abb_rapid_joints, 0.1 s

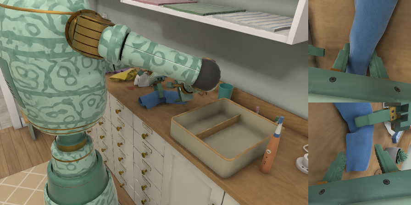R joints 75 43 -104 90 -62 28 -162, 492 -91 74, 17 75 -63, 15 62 77, 58. L joints 35 2 -27 72 87 -108 49, 464 -4 27, -14 -60 -78, 18 76 -62, 35. Torso joints 388. Base. Camera -200 -851 600, 52 70 -49, 81 -58 3
T_ROB_R: MoveAbsJ [74.7,43.0,-103.6,90.2,-61.8,27.6,-161.9], vmax, fine, tool0;
T_ROB_R: g_MoveTo 58.0;
T_ROB_L: MoveAbsJ [34.8,1.7,-27.0,72.0,86.7,-108.4,49.4], vmax, fine, tool0;
T_ROB_L: g_MoveTo 35.2;
Set_torso [387.9];
Set_base [0.0,0.0,0.0];

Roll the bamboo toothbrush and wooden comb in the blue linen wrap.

T_ROB_R: MoveAbsJ [72.9,40.5,-102.9,88.1,-61.7,26.2,-161.8], vmax, fine, tool0;
T_ROB_L: MoveAbsJ [34.8,1.7,-27.0,72.0,86.7,-108.4,49.3], vmax, fine, tool0;
T_ROB_L: g_MoveTo 31.4;
Set_base [0.0,0.1,0.0];
